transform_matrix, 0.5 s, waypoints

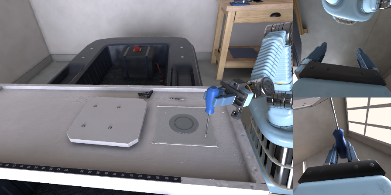R 449 -642 949, 55 -81 19, 83 56 0, 29. L 311 -30 962, 0 0 -100, 0 100 0, 94. Camera 925 -758 1298, -80 -14 -59, -13 99 -7
right matrix: 0.102 0.830 0.549 0.449 -0.159 0.558 -0.814 -0.642 -0.982 -0.004 0.189 0.949; gripper: 0.029
left matrix: -1.000 0.001 -0.001 0.311 0.001 1.000 0.000 -0.030 0.001 0.000 -1.000 0.962; gripper: 0.094

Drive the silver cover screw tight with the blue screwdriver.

right matrix: 0.022 0.988 0.156 0.450 -0.178 0.157 -0.971 -0.642 -0.984 -0.006 0.179 0.943; gripper: 0.000
left matrix: -1.000 0.000 -0.002 0.311 0.000 1.000 0.001 -0.032 0.002 0.001 -1.000 0.961
